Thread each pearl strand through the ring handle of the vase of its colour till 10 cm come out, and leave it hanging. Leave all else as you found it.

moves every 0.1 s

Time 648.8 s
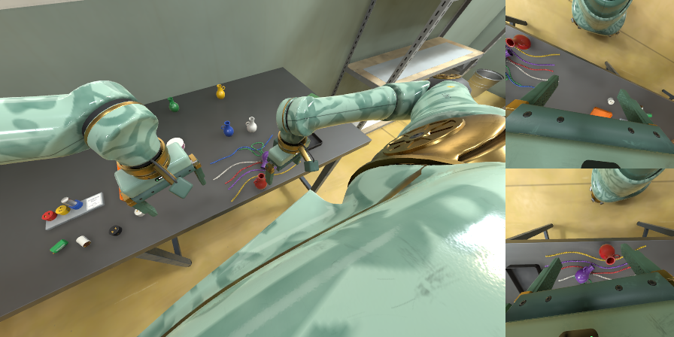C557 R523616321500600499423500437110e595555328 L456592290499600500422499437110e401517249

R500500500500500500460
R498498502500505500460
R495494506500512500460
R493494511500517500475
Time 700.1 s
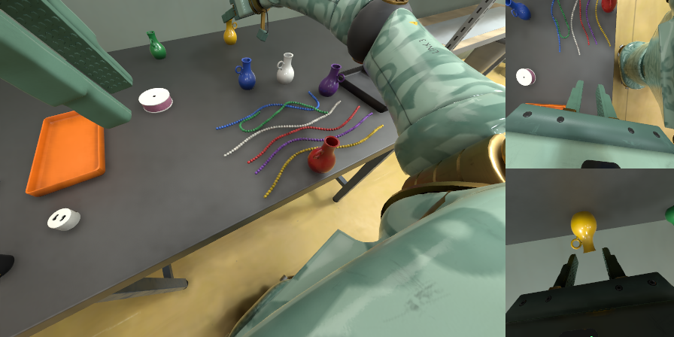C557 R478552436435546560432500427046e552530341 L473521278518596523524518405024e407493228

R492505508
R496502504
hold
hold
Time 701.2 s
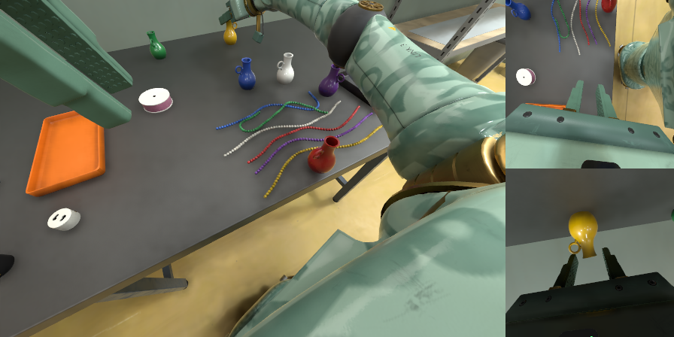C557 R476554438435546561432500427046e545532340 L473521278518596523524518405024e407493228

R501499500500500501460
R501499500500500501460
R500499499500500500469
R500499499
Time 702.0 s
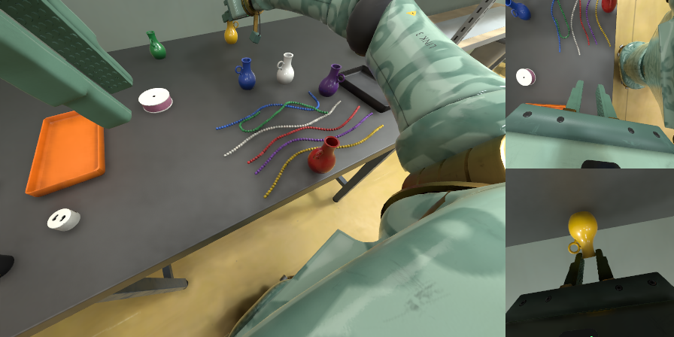C557 R477552436443545569423501436023e553524340 L473521278518596523524518405024e407493228

R511502480498513500500
R509505485499510501500
R506506491500506501500
hold
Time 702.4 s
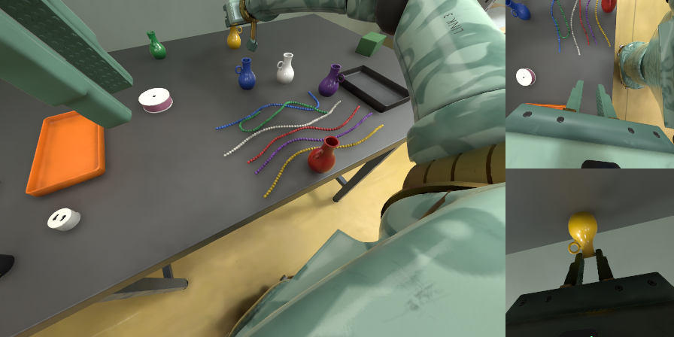C557 R480553430453545576415500448023e560518338 L473521278518596523524518405024e407493228

R501503499499501500500
R501503500
hold
R501503500499500500531
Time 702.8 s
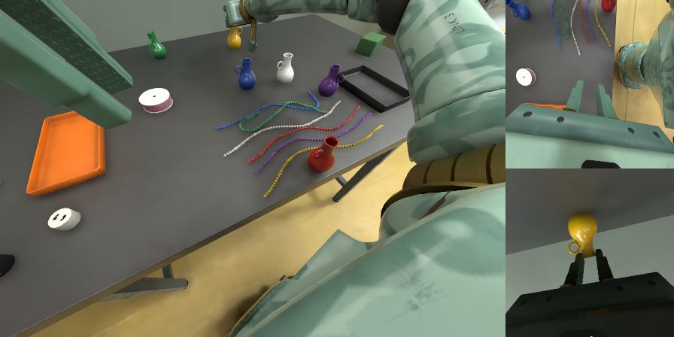C557 R481553429454544577414500448023e560518339 L473521278518596523524518405024e407493228

hold
hold
hold
R501497498 L503499499500499500497
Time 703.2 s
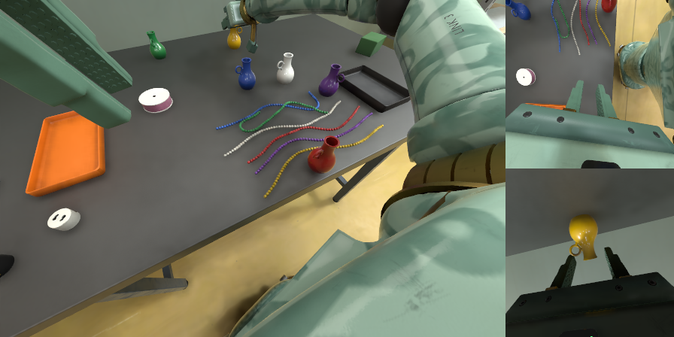C557 R481554429454545576414499448054e560518338 L473521278518596523524518405024e407493228

R503494495 L511501504500497498500
R506490491 L522503509499494496500
R507487488499497499500 L532509513498492495500
R508488489498494498500 L539515515498491494500
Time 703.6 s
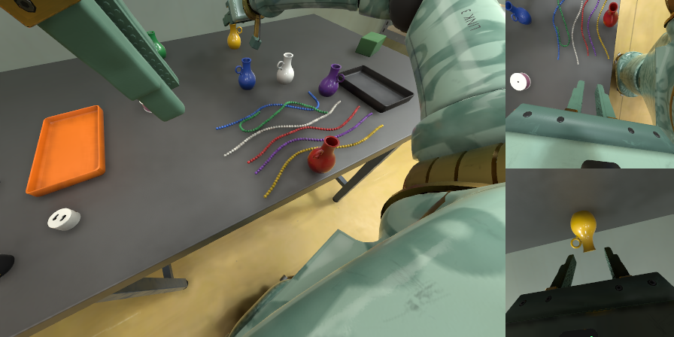C557 R483550426452546575416500446054e564517338 L483524282521595523534515407021e411494234

R506492493497491497500e510501499 L541522516499490493500
R505495498497489496500e506507501 L540526516499490493500
R504497500497488496500 L537531515498491494500
R504497500497487497500 L535534514498492494500
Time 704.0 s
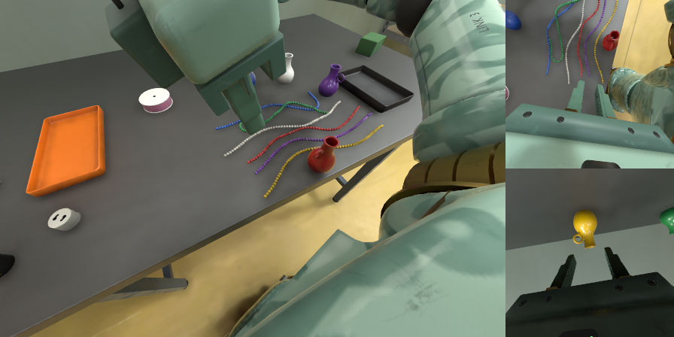C557 R485548425444552564425501434054e567518337 L499536289526594523547509412021e420500246

R504497500498487497500 L532537512499493494500
R503498499498487497500 L529539511499493494500
R503499500498487498500 L525540510499493495500
R503500500497486498500 L522539509498493495500
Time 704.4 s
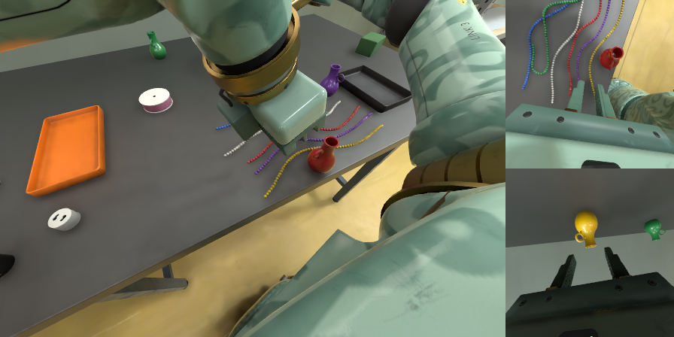C557 R486548425435557550439501421054e566522338 L511552294530592524557503418021e427511254

R503500500498487498500 L516532506499495496500e509526512
R502500499498488498500 L511524504500496497500
R500500499499492499500 L505512501
hold
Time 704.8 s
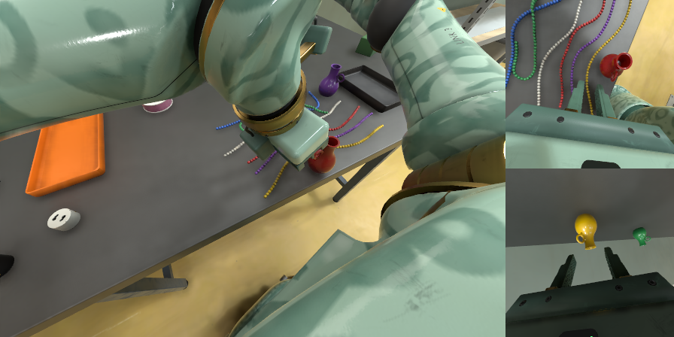C557 R487549425429559539451499413054e560525340 L515561296532591525561500420021e430518258

L500500499500500500500
hold
R500500500 L500501500500500500497
R496503502499501498500 L500507500
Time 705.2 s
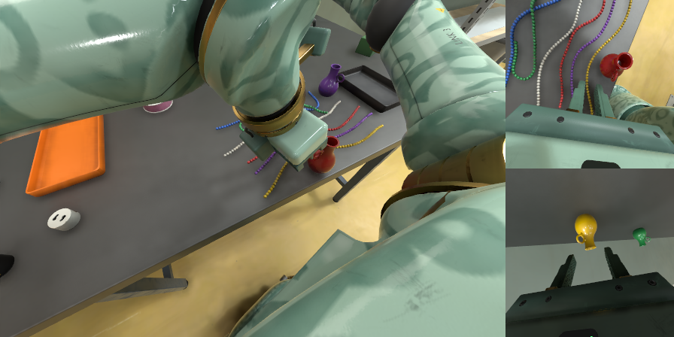C557 R487549425430560539451499413054e560525340 L515561296532591525561500420018e430519258

R490507504499501497500 L500513500
R486510505499501497500 L500515500499501500500
R487511506500501497500 L500513500
R490509506 L500509499500500500500
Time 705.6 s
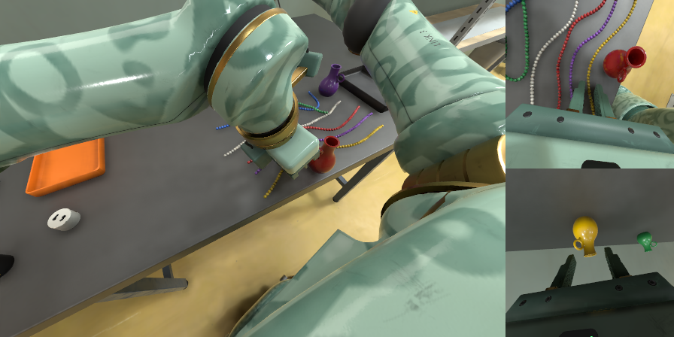C557 R481554427433563539450500413054e550526340 L515567296533592524560499420018e429522258

R492506505500500500500 L500505499
hold
hold
hold
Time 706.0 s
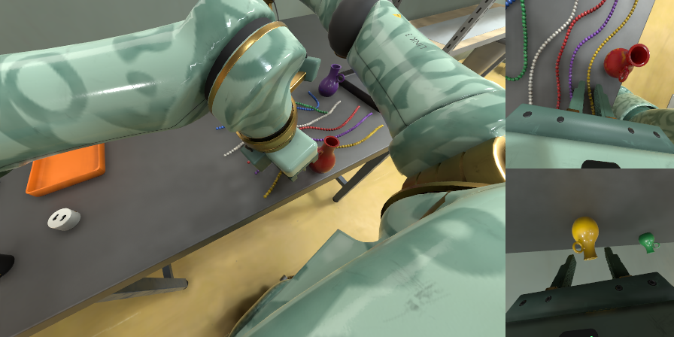C557 R480555429433563539450500413054e544527340 L515568296532591524560500420018e429523258

hold
R500499499500500500460 L501501500500500500482
R500499499500500500460
R501499500500500500460
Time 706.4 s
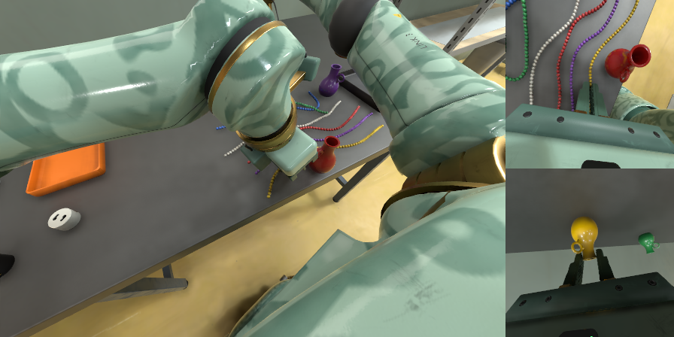C557 R480555428433563539450500413024e544527340 L515568296532591524560500420004e429523258

R501499500500500500475
L501501498
hold
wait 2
R501499499
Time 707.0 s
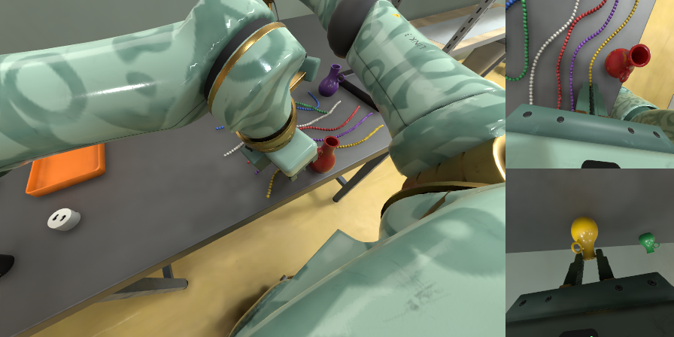C557 R480555429433563539450500413024e544527340 L515568296532591524560500420004e429523258

hold
hold
R500498499 L501499499
R500494499 L500490500499499500500
R500488498 L497478502500496499500
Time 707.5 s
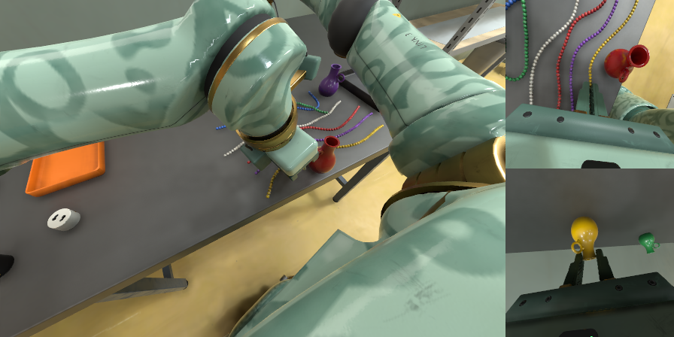C557 R480555428433563538450500413024e543526340 L515567296532592524561499420004e429522258

R500480496 L490468507500490496500
R500475495499501501500 L483463512501485494500
R500472492496502503500 L476461518501483493500
R500472487493503505500 L472462521501483492500
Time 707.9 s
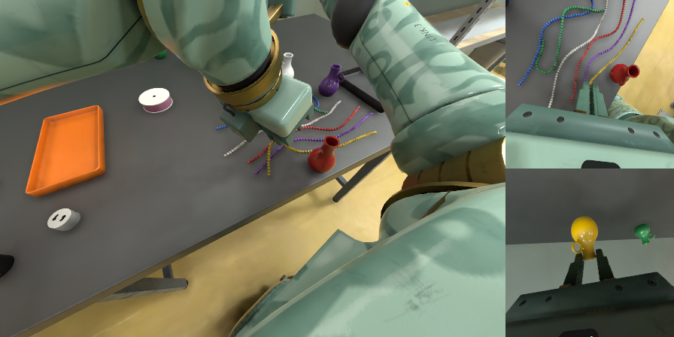C557 R480546427432563538449497414024e544522339 L508552301534589531574495433004e425516255

R501474483491503506500 L469463524500483492500
R501479480490503507500 L468465524500484492500
R501484476490504507500 L467464524500484492500
R501489472490504507500e536494498 L467463524501484491500
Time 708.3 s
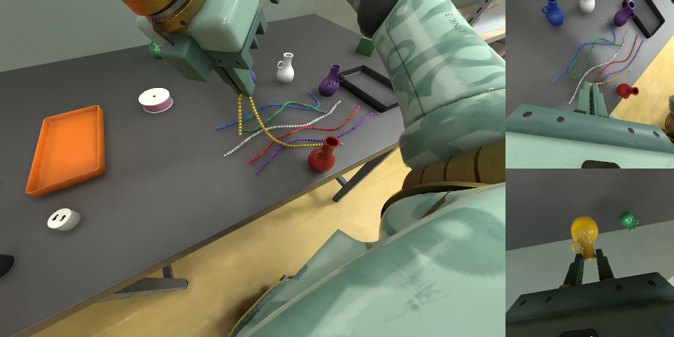C557 R480537419429562534445481419024e555519339 L494537312536584539587485453004e418513250

R500493469490503506500e533495496 L469463523501484491500
R499496466489503506500e531497495 L471463521501484490500
R499499465489503506500 L476462517500484490500
R499501464490503506500 L482462512500484490500
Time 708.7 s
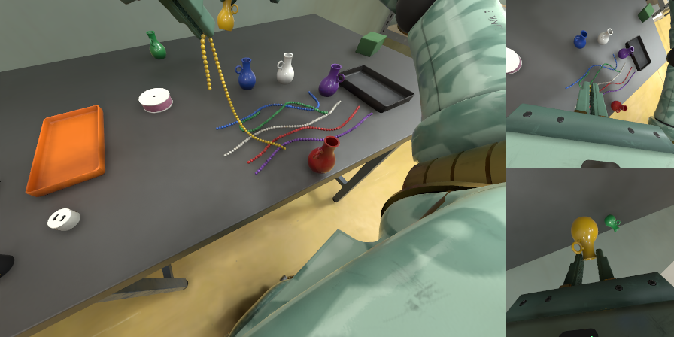C557 R480535406425560529442464426024e569517337 L482521321538579548592472474004e416509247

R498502464490503505500 L490463507500485489500
R497504464490503505500 L495466503500486490500
R497505464490502505500 L498475501500490493500
R497506464490502505500 L500484499501494496500
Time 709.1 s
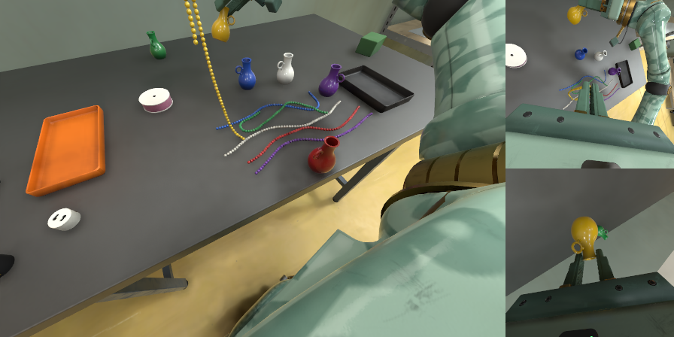C557 R478537391422558525442451435024e579519334 L479508323538574555591459492004e417504245

R496507464491502504500 L501490499
R496507464491502504500 L500493499500499499500
R496506465491502504500e514500494 L501495499
R496507465490503504500 L501495499e502499501
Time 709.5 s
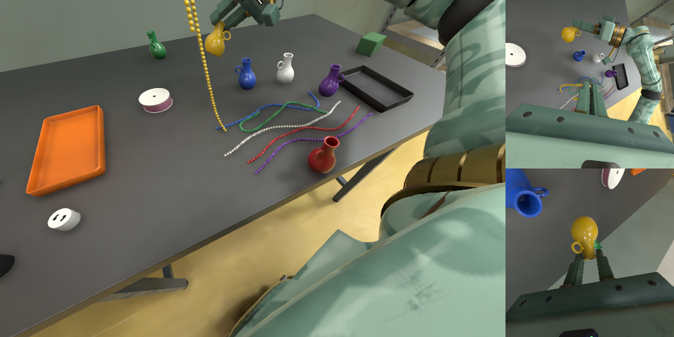C557 R477540377420556521443439445024e585520332 L479505323538573557590457494004e418503245

R495507465490503504500 L501494499e502499501
R495509465490502503500 L500495500e502499502
R495506466491502504500 L501494500
R496506465490502504500 L501494499
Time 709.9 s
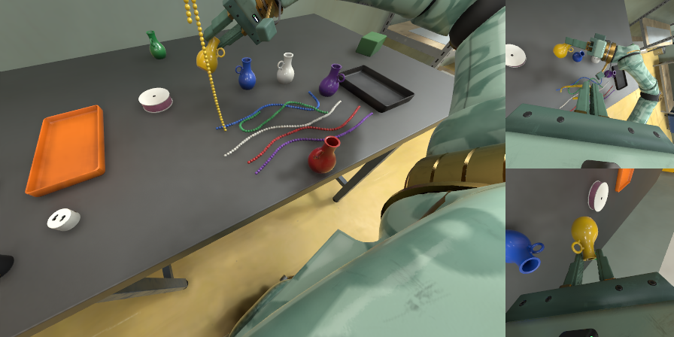C557 R475543362418554517444429456024e589521330 L479502323538573557590457494004e419502245

R496507465490502504500e506500497 L501494499
R495507465489502503500e505498497 L500493499e502497499
R496505466489502503500 L500485499
R496506467488503503500 L500476499
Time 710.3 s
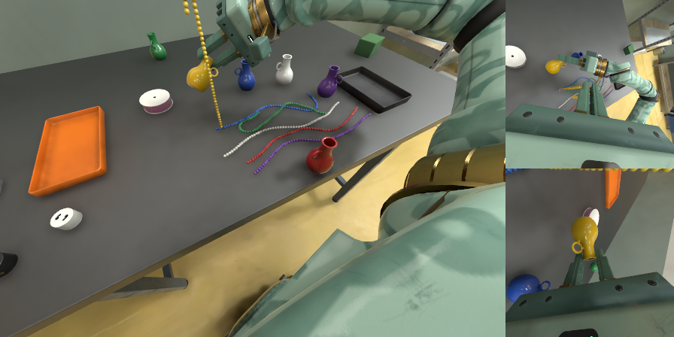C557 R472547349416552512447421470024e591522329 L479500324539573557590457494004e420500246

R497505470488503504500 L501462500
R498503471488502504500 L501452499
R501502475489502503500 L501452499
R502502479488502503500 L500459500
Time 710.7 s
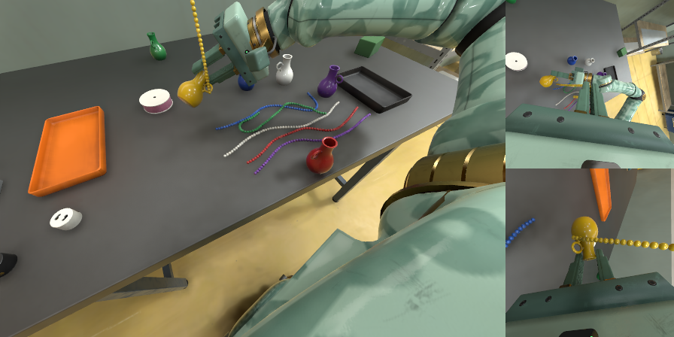C557 R471549337414550507450415486024e592523329 L479482323539573556590457494004e431488244

R503502483488502503500 L500473500
R504501486488502503500 L501486500
R506499490489502502500 L500494500
R507498494491502502500
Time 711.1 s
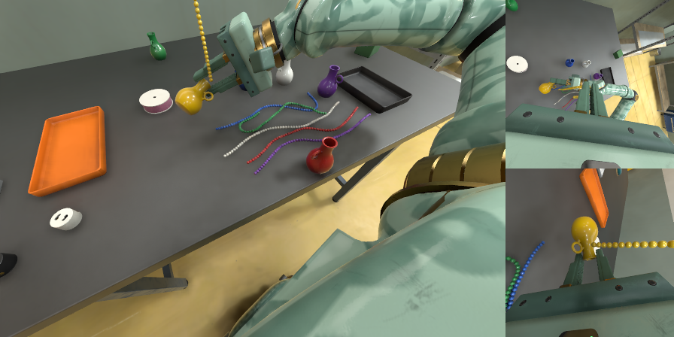C557 R473550331412547501453412503024e595525327 L479474324539573557590457494004e439483242

R505499497494501502500
hold
hold
hold
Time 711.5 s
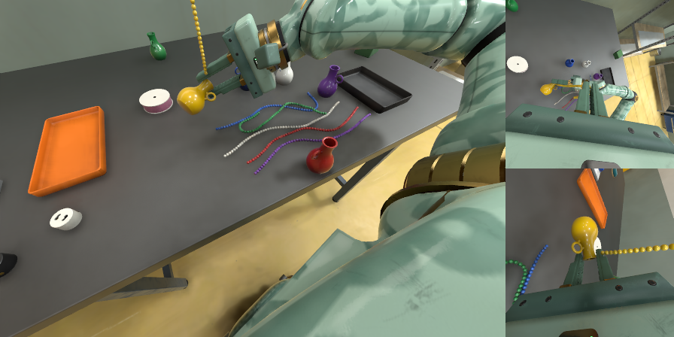C557 R474550331411546500454411508024e596526326 L479474324538573557590457494004e440483242

R501498499
hold
L501499498
hold
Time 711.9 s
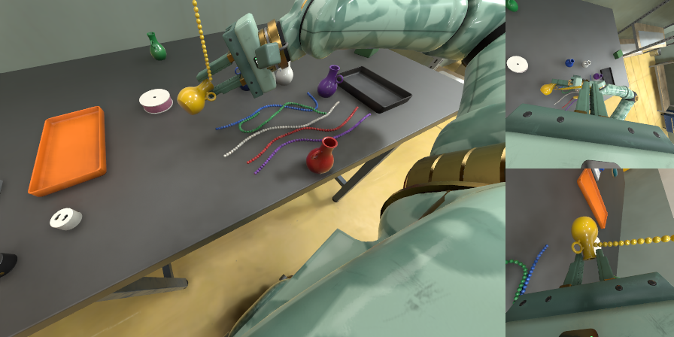C557 R474550331411546500454412508024e596526326 L479474324538573557590457494004e439483242

hold
hold
hold
hold
